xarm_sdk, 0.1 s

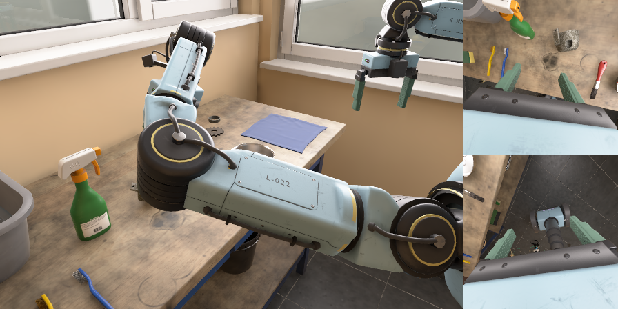R 419 47 289, 0 0 -100, 0 -100 0, 110. L 396 574 261, 8 38 -92, 65 -72 -24, 76. Camera -270 520 580, 86 -13 -50, -15 -99 -1
right.set_servo_cartesian([419.1, 46.8, 289.2, -180.0, 0.0, 0.0])
right.set_gripper_position(850)
left.set_servo_cartesian([395.9, 573.8, 261.4, -165.1, -17.8, 37.5])
left.set_gripper_position(588)

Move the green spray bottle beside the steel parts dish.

left.set_servo_cartesian([407.2, 614.6, 268.7, -162.9, -25.1, 48.2])
left.set_gripper_position(541)
